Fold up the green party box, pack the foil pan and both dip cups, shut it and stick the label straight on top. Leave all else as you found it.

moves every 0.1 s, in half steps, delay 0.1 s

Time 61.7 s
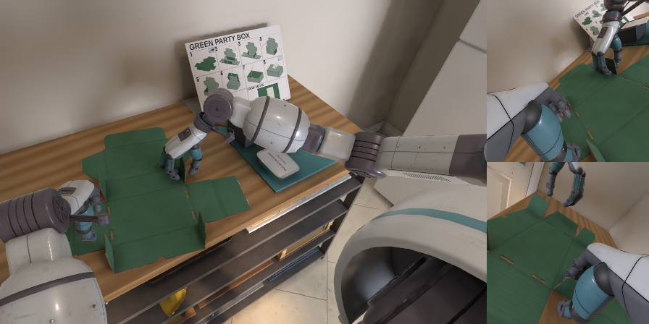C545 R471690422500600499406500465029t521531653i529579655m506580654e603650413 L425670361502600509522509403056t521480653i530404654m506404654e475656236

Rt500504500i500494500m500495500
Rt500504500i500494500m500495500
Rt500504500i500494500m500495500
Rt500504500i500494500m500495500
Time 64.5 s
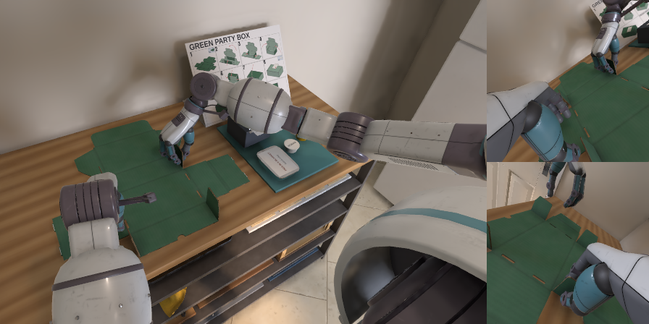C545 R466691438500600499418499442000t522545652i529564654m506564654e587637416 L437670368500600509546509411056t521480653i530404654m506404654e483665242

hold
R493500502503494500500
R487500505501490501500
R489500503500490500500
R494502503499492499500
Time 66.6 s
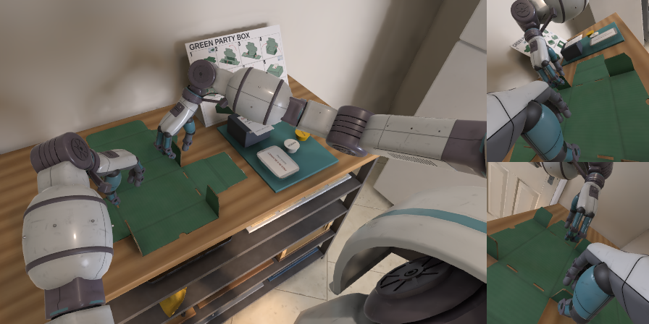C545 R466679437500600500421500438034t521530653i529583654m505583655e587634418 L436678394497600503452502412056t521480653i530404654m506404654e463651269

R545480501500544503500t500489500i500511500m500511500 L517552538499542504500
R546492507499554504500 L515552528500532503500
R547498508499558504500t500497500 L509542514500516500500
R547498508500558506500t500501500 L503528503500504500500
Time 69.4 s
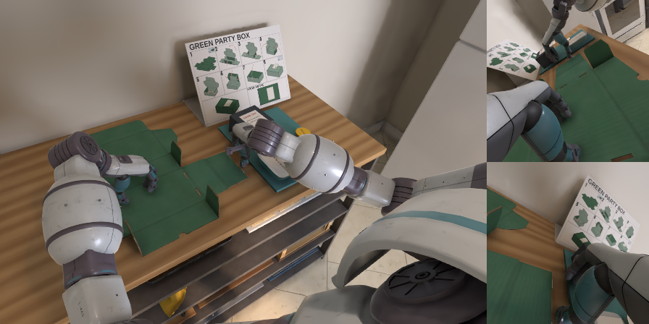C545 R516691449499599517475483595057t521519653i530596654m505597654e632673392 L440691401497600505429501430056t521481653i530405655m506404654e464651284

Rt500501501
Li500497500
Rm500499500 Lt502499501i500496500
hold
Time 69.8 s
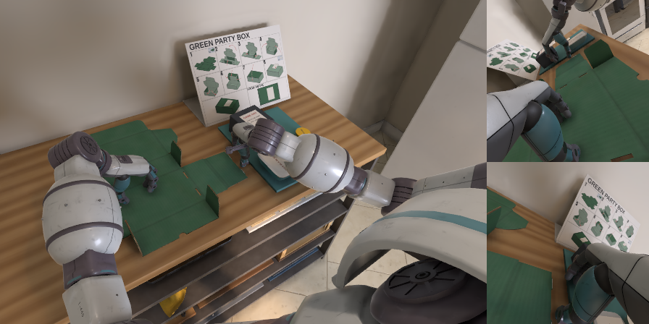C545 R516691449499599516475484596056t522520654i530596654m505596654e632673392 L440692401497600505429501430056t521481653i530404654m506404654e464651284

R490510502
R479510496499498499500
R476508494m501500500
R480508492
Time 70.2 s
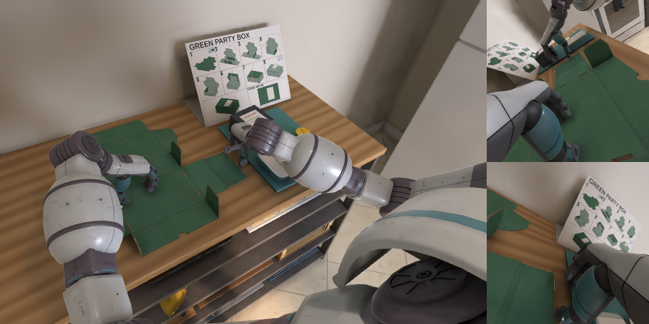C545 R514691448499599516475485596055t520520654i530596654m505596654e630673392 L440691401496600504429500430056t521480653i530405654m506404654e464651284

R487506493t502500499
R490502496
R491494497t504498500
R491486497t505498500
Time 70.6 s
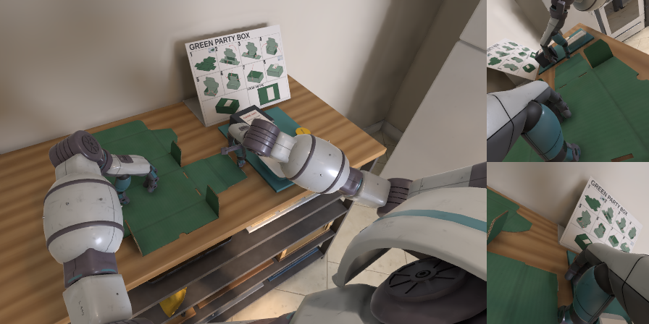C545 R513691447499599516475484595054t518522653i530596654m506596654e629673392 L440691402496600504429500430056t521480653i530405654m506404654e464651284

R488476495t506498500 Li501495501
R484466493t507497501
R480456489e474490514
R474446487t508497501e468486517 Lt501499500i500495501
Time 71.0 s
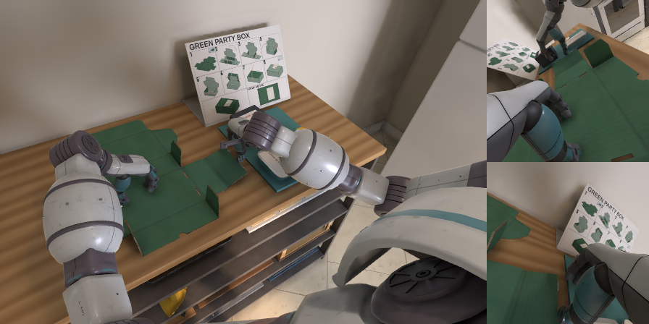C545 R511684447499599516474484595054t518521653i530596654m506596654e627672393 L440691402496600504429500430056t522480653i530404654m506404654e464651284

R467440480497498500500t509496501
R458436475494494503500
R449442469493492504500t505498500
R447446469495492506500t497501500 Li500495501
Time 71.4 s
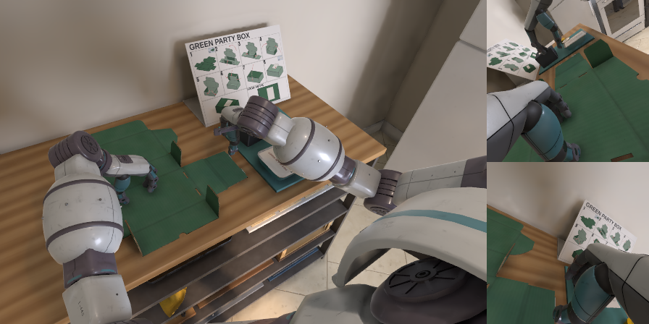C545 R505670442496599514472485595058t526518654i530596654m506596654e619669395 L440691401496600504429500430055t522480653i530404655m506404654e464651284

R444458467495490509500t495502500
R444474467493488510500e463494496
R447498469493488510500e483490509
R454524473493488510500e509484528 Lt501500500
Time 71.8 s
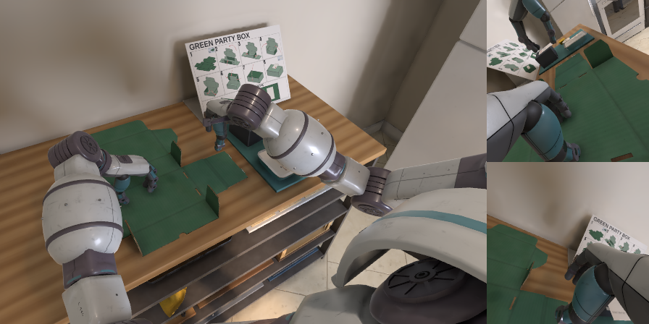C545 R493662434489599510466487593056t522520654i530596654m506596654e609667395 L440691401497600504429501430055t521480653i530404655m506404654e464651284

R465542481496490507500e524482536
R477556489e523494519
R487518496499496501500e509494511 L499504499
R496448502500492500500e492480523 L497476497i500494500
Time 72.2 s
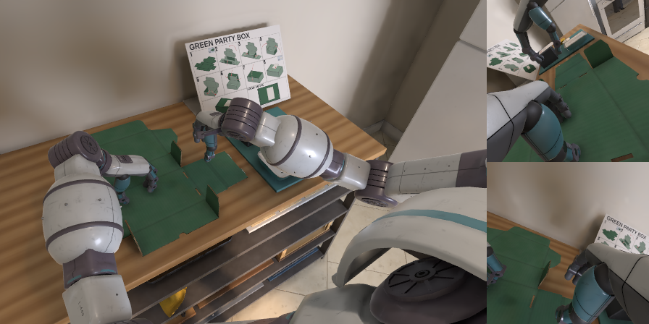C545 R486671430485599507461488591056t522520654i530596654m506596654e611664400 L440691401497600504429501430055t521480653i530405655m506404654e464651284

R490422499503476497500e487466537 L484454485500484500500
R478462485501458490500e494466536 L466448466500460500500t499500500i500502499
R468504473500448486500e497472530 L454464449500444497500i500504500e503508429
R459510470500442486500 L449466447500438497500i500504500
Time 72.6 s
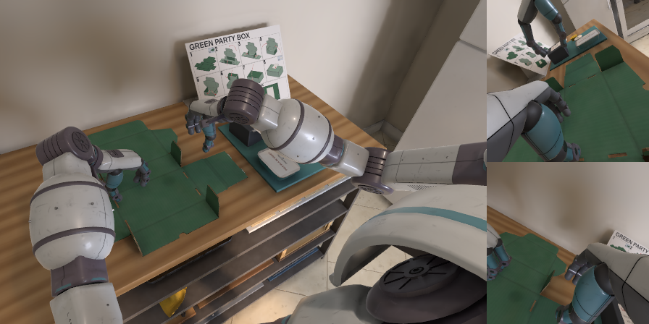C545 R483660428488599505441489580056t521520654i530596654m506596654e609658407 L435682397496600503444500417057t522480653i530401655m506404654e462650278

R458516472500440486500 L444474448500436497500
R460522476498440487500 L443488452501438499500
R464528480498440490500 L440498453503438500500
R468536481501440493500 L439502451503438500500e522518447
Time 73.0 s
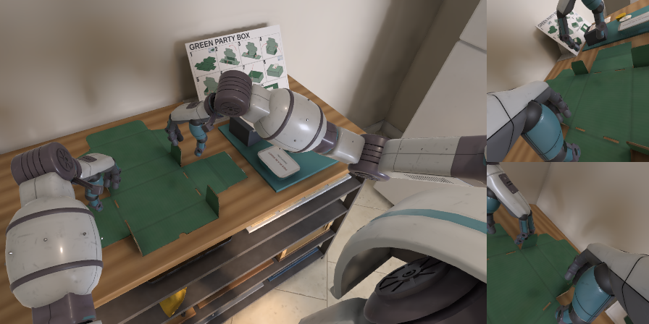C545 R474662422497600502412496547056t521520654i530596654m506596654e606651413 L422677386497600503488502401056t521480653i530403655m506404654e463651263

R471542484503440497500 L439504451501438501500
R471546484503440497500 L440508453501438501500
R471546487503442497500 L438508453504438504500
R471550487501446499500 L436514451504438504500
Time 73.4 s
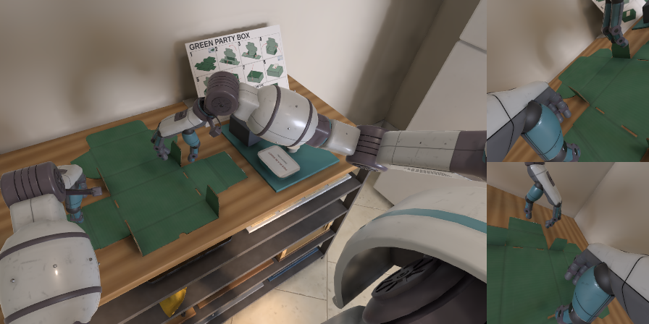C545 R468670418499600505400499503056t521520654i530596654m506596654e603646417 L409676375496600503535505406056t521480653i530403655m506404654e467654253

R474558487499452499500 L432520450504438507500e539534490
R478566488499460499500 L429524450507440510500e545540501
R481570491500468500500 L438532458507448510500e544538506
R483570492500470500500 L454540468505460510500
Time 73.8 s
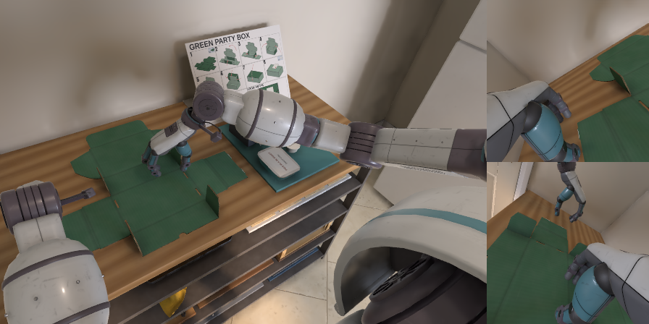C545 R463682416499600505405500470056t521520654i530596654m506596654e598644416 L393680364490599506572512432056t521480653i530404655m506404654e475661251

R487556493499478501500 L474544481502476507500
R493538496499490501500 L490546493
R499526499500498500500 L500540500
R501522499 L504528501
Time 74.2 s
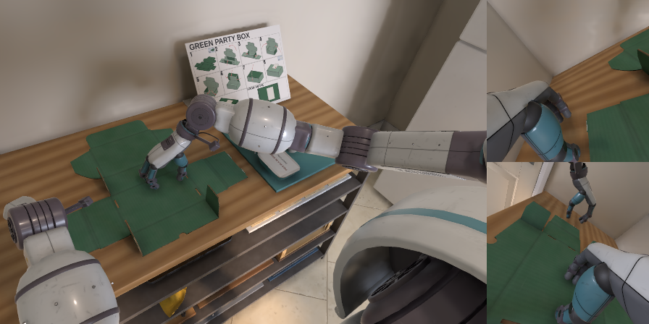C545 R460692415497600504410500457056t521520654i530596654m506596654e594645414 L388689361486599506581515444056t521480653i530404655m506404654e481666252

R501522499 L503518500
hold
Lt500501500
Rt501500500
